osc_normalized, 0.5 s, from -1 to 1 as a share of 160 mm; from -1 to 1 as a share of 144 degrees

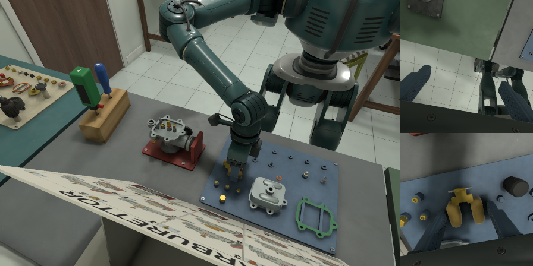R 469 -156 21, 1 0 -100, -100 0 -1, 65. L 331 366 307, 0 0 -100, 0 -100 0, 110. Base. Camera 861 -113 563, -63 -25 -73, -37 93 0

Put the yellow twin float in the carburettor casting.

[-0.004, 0.001, -0.005, 0.000, 0.000, 0.000, -0.13, 0.000, 0.000, 0.000, 0.000, 0.000, 0.000, -1.00, 0.000, 0.000, 0.000]
